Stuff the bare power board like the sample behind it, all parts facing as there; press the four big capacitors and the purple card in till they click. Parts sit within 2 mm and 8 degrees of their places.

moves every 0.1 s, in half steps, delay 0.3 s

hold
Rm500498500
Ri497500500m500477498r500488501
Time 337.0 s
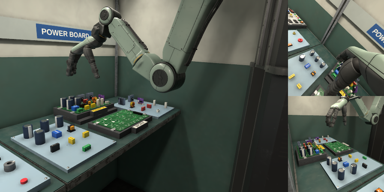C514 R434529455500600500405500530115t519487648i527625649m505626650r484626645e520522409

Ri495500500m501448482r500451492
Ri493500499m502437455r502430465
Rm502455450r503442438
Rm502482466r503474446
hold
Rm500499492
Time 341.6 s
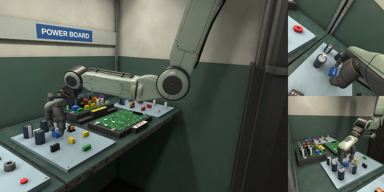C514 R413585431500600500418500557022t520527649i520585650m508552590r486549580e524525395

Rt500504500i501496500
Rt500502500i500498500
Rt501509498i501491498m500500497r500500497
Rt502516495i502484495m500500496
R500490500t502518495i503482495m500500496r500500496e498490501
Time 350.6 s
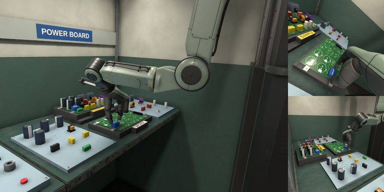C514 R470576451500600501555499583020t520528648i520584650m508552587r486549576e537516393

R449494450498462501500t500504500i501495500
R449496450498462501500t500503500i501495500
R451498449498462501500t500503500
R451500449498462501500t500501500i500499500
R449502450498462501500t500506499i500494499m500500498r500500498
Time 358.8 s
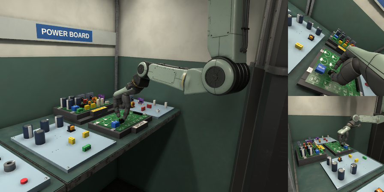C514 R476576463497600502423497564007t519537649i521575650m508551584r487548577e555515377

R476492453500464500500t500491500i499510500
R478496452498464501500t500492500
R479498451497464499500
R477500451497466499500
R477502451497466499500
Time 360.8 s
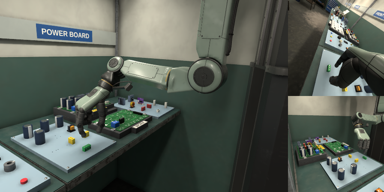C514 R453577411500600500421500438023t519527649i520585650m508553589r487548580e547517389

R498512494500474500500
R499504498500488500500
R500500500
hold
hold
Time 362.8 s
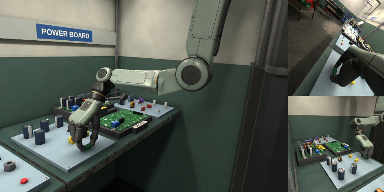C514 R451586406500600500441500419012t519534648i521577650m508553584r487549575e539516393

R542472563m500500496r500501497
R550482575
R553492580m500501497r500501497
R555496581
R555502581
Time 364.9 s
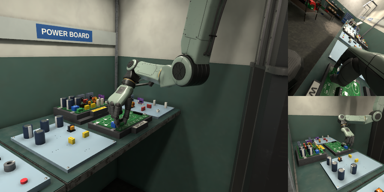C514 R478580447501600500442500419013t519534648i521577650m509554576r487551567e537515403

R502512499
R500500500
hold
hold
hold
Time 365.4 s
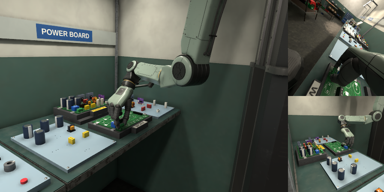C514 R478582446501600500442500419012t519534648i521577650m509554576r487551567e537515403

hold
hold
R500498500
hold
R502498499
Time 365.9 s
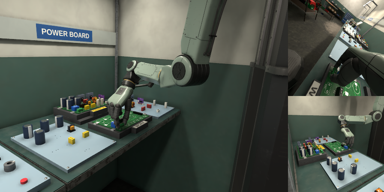C514 R477581447501600500442500419012t520534648i521577650m509554576r487551567e537515403

R502498499499500498500
R500502500
R500508500
R500510500
R500508500
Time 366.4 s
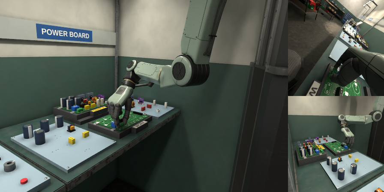C514 R478581447501600499442500419012t520534648i521577650m509554576r487551567e537515403

R500506500
hold
hold
Rt502514496i502486496
Rt501505499i501495499
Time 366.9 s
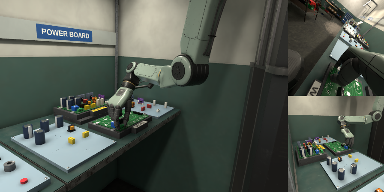C514 R478583447501600499442500419012t520534648i521577650m509554576r487551567e537515403

Rt500499500i500501500
hold
Rt500499500
Ri500501500
Rt500497500i499503500
Rt500496500i499505500
Rm500500501r500499501
Rm500499502r500499502
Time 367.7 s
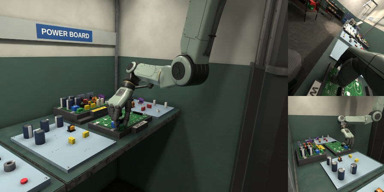C514 R478583447501600499442500419016t520531649i521579650m509554576r487551567e537515403

R500496500
R500474500m500500501
R496454498t500501500m500500505r500499504
R475454488m499500507r500499507
R449464478m499499508r500499507
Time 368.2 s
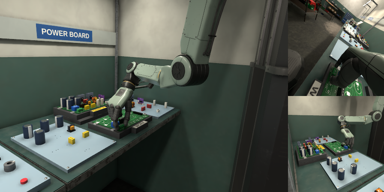C514 R478583447501600499442500419021t519528649i520584650m509553578r487550569e537515403

R426478472500502500500m500500503r500499506
R413492467m500500503
R409504465m500500503
R412512465499502503500m500500503r500500501
R422516470m500500502
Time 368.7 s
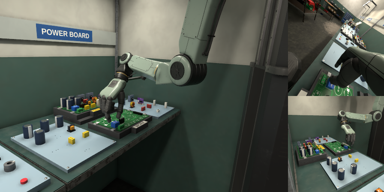C514 R468573442502600500441501419020t519529649i520584650m508552586r487549577e534515404

R437522475
R457526483
R477524491
R493514497
hold
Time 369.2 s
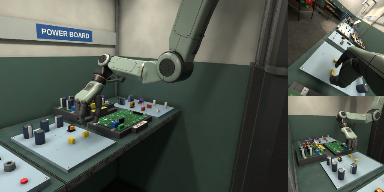C514 R445576433502600500440501420020t519529649i520584650m508552589r487548579e525513407

R500500500501502502500
hold
hold
R501516502500502500500
R503532501500504500500t500501500i500497500
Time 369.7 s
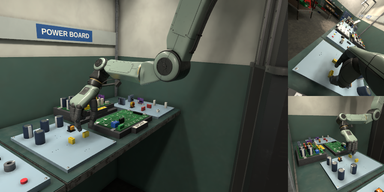C514 R442579432501600500440500420020t519529649i520584650m508552589r487548579e523513407

R503532501t500505500i501494500
R500524500i501494500
R500514500t500504500i501494500
Rt500504500i501494500
Rt500504500i501494500
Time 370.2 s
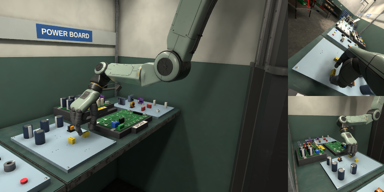C514 R443585432501600500438500421017t520530649i520582650m508552589r487548579e523513407

Rt500503499i500496499
Rt501510497i501489496m500500497r500500498
Rt501516495i502483494m500500496r500500496
R500496500t502518495i503482494
R500476500t501519495i503482494m500500496r500500496
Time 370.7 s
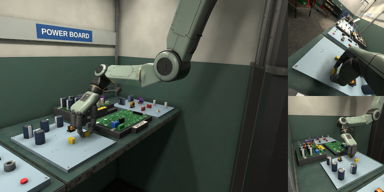C514 R443586432500600500438500421011t520534649i521576651m508552589r487548579e523513407

R504454502m500500496r500500497
R519444511m500500496r500500497
R540444524500498500500t502518495m500500496r500501497
R562454538
R581468549m500500496r500501497
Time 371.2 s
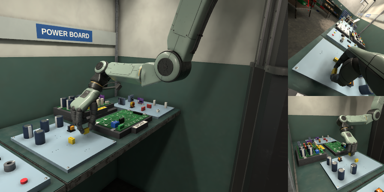C514 R443581432500600500438500421009t519536648i521575650m508552583r487549574e524513407

R593482556499498498500
R594492558m500501497r500501497
R593504556501496497500
R590512555
R577524547
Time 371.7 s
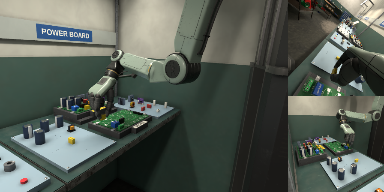C514 R461570443499600500439500421009t519536648i521575650m508553577r487550569e532514406

R557534534
R529534519
R509530506502498499500
R500518500
R500506500
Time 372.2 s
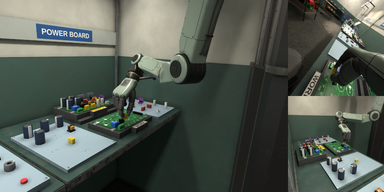C514 R483575457499600500440500420009t519536648i521575650m508554576r487551567e536515408

hold
hold
hold
R502502499
R502504499499500498500
R500506500
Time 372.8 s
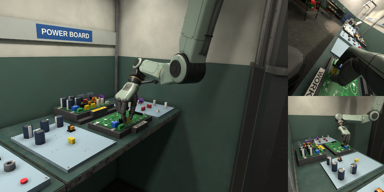C514 R484579458500600501441500419009t519536648i521575650m508554576r487551567e536514409

R500508500
R500508500
R500508500
R500508500
R500508500
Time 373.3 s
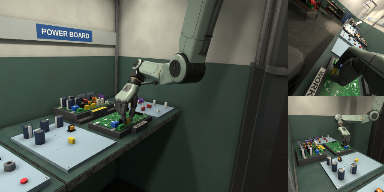C514 R484580457501600500441500419009t519536648i521575650m508554576r487551567e536514409

hold
hold
Rt502514496i502486496r500501500
Rt501505499i501495499
Rt500499500i500501500r500499500
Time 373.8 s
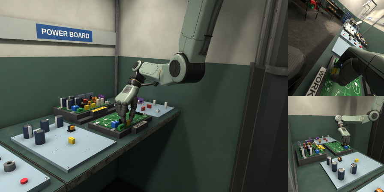C514 R484582457501600500441500419009t520536648i521575650m508554576r487551567e536514409

Rr500499500
Rt500499500
Rt500499500i500501500
Rt500497500i500503500
Rt500496500i499504500
Rt500497500m500500502r500500502
Rt500499500m500499507r500499506
R500496500r500499506
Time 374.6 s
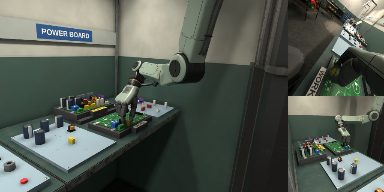C514 R484582457501600500441500419014t519533648i521578650m508554576r487550567e536514409

R499476498t500501500i500501500m500499506r500499505
R496454498r500499503
R475446495500498500500m500500503r500499504
R451448492500496500500t500498500i500501500m500500503r500500504
R430450489500494500500t500495500i499505500r500500503
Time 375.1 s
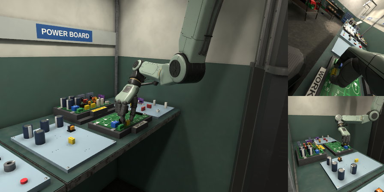C514 R484580457501600500441500419017t519530648i520581650m508552583r487549574e536514409

R416452486498494501500t500494500i499506500m499500503r500500502
R411452485498494501500
R411456485498492501500m500501502
R411458485498492501500
R409458486498492501500
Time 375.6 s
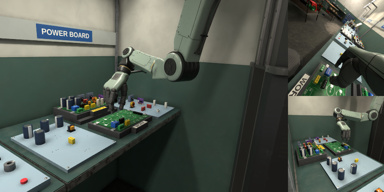C514 R469565455501600501444501417023t519527649i520586650m508552587r487548579e530513412

R408460485500492500500
R408460485501494502500
R408462485499494503500
R408462485499492503500
R408464485499492503500
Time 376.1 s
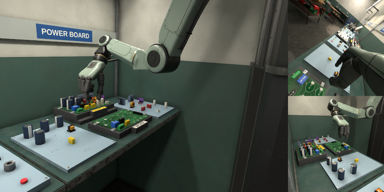C514 R444554450502600500451501413026t519525648i519588650m508553589r487548579e515507420

R405464484499494503500
R405466484498494501500
R408470485500492500500
R419476487501492502500
R430484489499494503500
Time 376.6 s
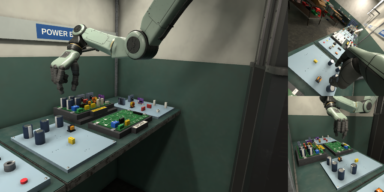C514 R418543446501600500457500410026t519525648i519588650m508553589r487548579e495495426

R450496493499494503500
R469502497501496502500
R486504497501498502500
hold
hold
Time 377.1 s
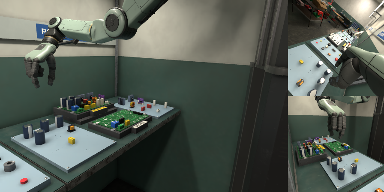C514 R397538442501600499464500407026t519525648i519588650m508553589r487548579e477478430

hold
hold
R500508500e500508500
R500520500e500520500
R500534500e500534500
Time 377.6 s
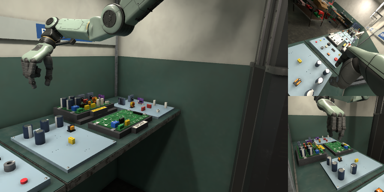C514 R395539442500600500465500406026t519525648i519588650m508553589r487548579e475476430

R500544500e500540500
R500552500e500540500
R498546501e500538500
R500540500e500540500
R500538500e500540500
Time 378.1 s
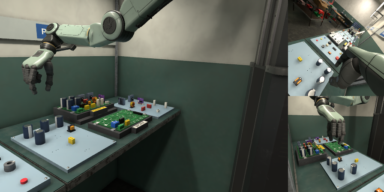C514 R395546442500600500465500406026t519525648i519588650m508553589r487548579e475483430

R500538500e500542500
R500540500e500542500
R500542500e500542500
R500540500e500542500
R500540500e500542500
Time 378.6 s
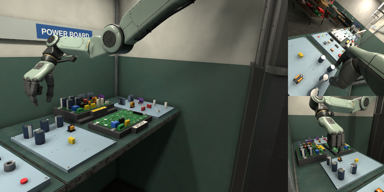C514 R395558442500600500465500406026t519525648i519588650m508553589r487548579e475494430

R500540500e500542500
R500534500e502544499
R500520500e502534499
hold
hold
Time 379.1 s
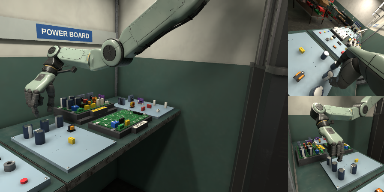C514 R395570442500600500465500406026t519525648i519588650m508553589r487548579e475506430

hold
hold
hold
R500520500
R500538500t500502500i500497500
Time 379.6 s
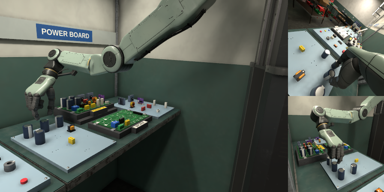C514 R395572442500600500465500407026t519525648i519588650m508553589r487548579e475510430

R500536500t500505500i501494500
R500526500i501494500
R500514500t500504500i501494500
R500504500t500503500i500494500
Rt500503500i500494500
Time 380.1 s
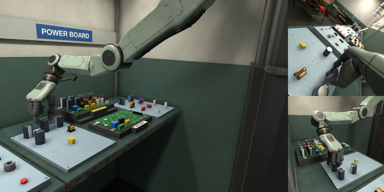C514 R395579442501600500465500406021t519528648i520584650m508553589r487548579e475509430

Rt501508498i501490497
Rt503529491i505471489m500500497r500500497
Rt506547479i509455477m500500496r500500496
Rt506552475i510452473
Rt507552474i511451472m500500496r500500497
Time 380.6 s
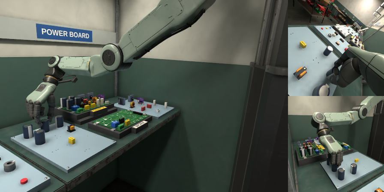C514 R395580442500600500465500406016t520530648i520578650m508553589r487548579e474509430

R500496500t507551475m500500496r500500497
R500476500t507549476i511448471m500500496r500500497
R500456500500504500500m500500496r500501497
R501458502500516500500m500500496r500501497
R504468502500530500500
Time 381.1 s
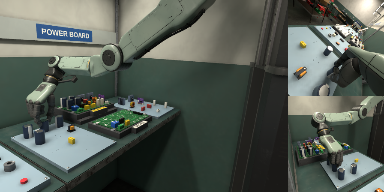C514 R395579442500600500465500406013t519535647i520580650m508553582r487548573e475509430

R509474503500536500500m500501497r500501497
R514474507500536500500
R519476511500536500500
R522478512500538500500t506547477m500500499r500502499
R526482514498538501500
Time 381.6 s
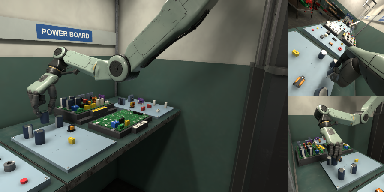C514 R396569443500600500444500417013t519535647i520581650m508554577r487550569e482518428

R526486514498536501500
R527488515499536498500
R527490515499536498500
R527492515500536500500
R530496516502536499500
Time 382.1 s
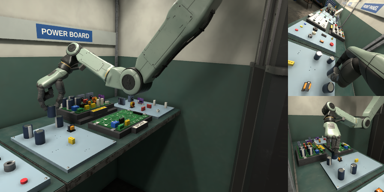C514 R403564446500600500418499442013t519535647i520581650m509554576r487552567e493529424

R530496516502536499500
R530496516500536500500
R530498516500534500500
R530498516500534500500
R530498516500536500500
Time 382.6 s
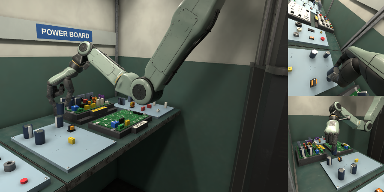C514 R411562451500600500403500474013t519535647i520581650m509554576r487552567e504536419

R529500514500536500500
R529502514502536499500
R530502516502536499500
R530502516500536500500
R530502516500536500500
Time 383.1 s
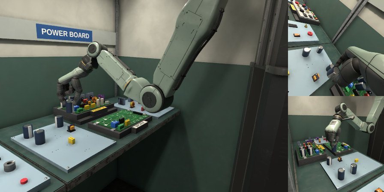C514 R419562456499600499400499509013t519535647i520581650m509554576r487552567e513542414

R529502514502536499500
R529502514501536497500
R528502517500536500500
R530504516500536500500
R530506516502536499500
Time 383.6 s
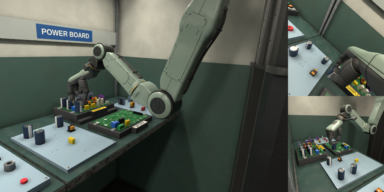C514 R428562460499600500410499543013t519535647i520581650m509554576r487552567e519545408

R529506514502536499500
R529506514500536500500
R530504516500536500500
R530506516501536497500
R527508515501536497500
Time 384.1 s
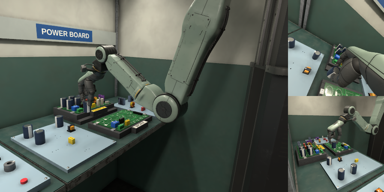C514 R436564465499600500430499572013t519535647i520581650m509554576r487552567e524547404

R527508515500536500500
R529508514500536500500
R529508514502536499500
R527508515502536499500
R527510515500536500500
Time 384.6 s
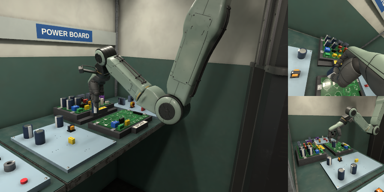C514 R444566469499600500460500592013t519535647i520581650m509554576r487552567e526547402

R527512515499536498500t508547477
R527512515501536497500
R526512514502536499500
R522514512500536500500
R517514511500538500500
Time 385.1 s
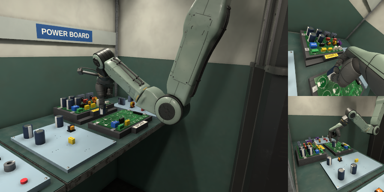C514 R452569474499600500494500600013t519535647i520581650m509554576r487552567e526547402

R512512507502538499500
R504508502501534497500
R500504500499520498500
hold
hold
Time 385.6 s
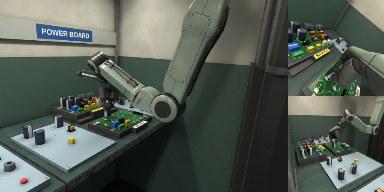C514 R457572476499600501530499596013t519535647i520581650m509554576r487552567e522547404

hold
R499500498500498500500
R498504497500496500500
R499506496500494500500
R501508497
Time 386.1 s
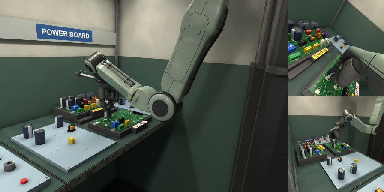C514 R457573476500600501535499594013t519535647i520581650m509554576r487552567e520546405

R500510500
R500510500
R502514499
R502518499
R502520499
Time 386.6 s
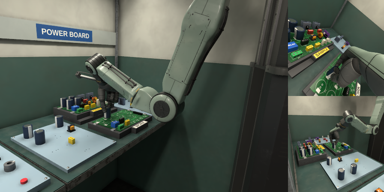C514 R457574476499600501532499595013t519535647i520581650m509554576r487552567e521546404

R503524498499500498500
R503526498
R503528498
R503532498
R503534498
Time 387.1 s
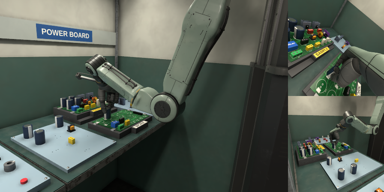C514 R457575476499600502532499595012t520536647i520582649m509554576r487552567e522546404

R498502501500500500500t506546477i511446473
R499502503499500498500
R499504503
hold
hold
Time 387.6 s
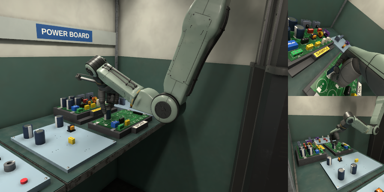C514 R457576475499600502532498595012t520537647i520582649m509554576r487552567e522547403

hold
R498500501
hold
hold
hold
R500500500
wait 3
